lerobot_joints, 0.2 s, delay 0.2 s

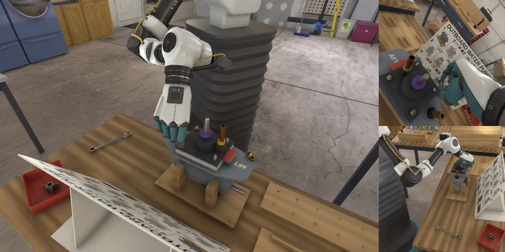R joints -1 44 109 17 -77 49, 435 -467 220, 1 0 -100, 82 -58 1, 2, tips 17 34 106, 19 58 108, 7 45 64, -10 42 58, -22 41 52. Torso joints 450. Base. Camera 781 -631 562, -70 38 -61, 47 88 1
{"j1.pos": -1.2, "j2.pos": 43.5, "j3.pos": 109.3, "j4.pos": 16.8, "j5.pos": -77.2, "j6.pos": 48.7, "grip.pos": 2, "thumb_x.pos": 17.5, "thumb_y.pos": 34.1, "thumb_z.pos": 105.7, "index_x.pos": 18.8, "index_y.pos": 58.1, "index_z.pos": 107.8, "middle_x.pos": 6.6, "middle_y.pos": 44.8, "middle_z.pos": 64.4, "ring_x.pos": -9.9, "ring_y.pos": 41.6, "ring_z.pos": 57.8, "little_x.pos": -21.7, "little_y.pos": 41.3, "little_z.pos": 52.2, "t1.pos": 449.6, "forward.pos": 0.0, "left.pos": 0.0, "turn_left.pos": 0.0}

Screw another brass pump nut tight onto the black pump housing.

{"j1.pos": -9.6, "j2.pos": 53.2, "j3.pos": 113.5, "j4.pos": 25.9, "j5.pos": -68.6, "j6.pos": 48.2, "grip.pos": 0, "thumb_x.pos": 17.5, "thumb_y.pos": 35.4, "thumb_z.pos": 104.6, "index_x.pos": 18.9, "index_y.pos": 55.1, "index_z.pos": 105.9, "middle_x.pos": 6.6, "middle_y.pos": 44.8, "middle_z.pos": 64.4, "ring_x.pos": -10.0, "ring_y.pos": 41.7, "ring_z.pos": 57.7, "little_x.pos": -21.4, "little_y.pos": 41.3, "little_z.pos": 52.1, "t1.pos": 449.6, "forward.pos": 0.1, "left.pos": 0.0, "turn_left.pos": 0.0}
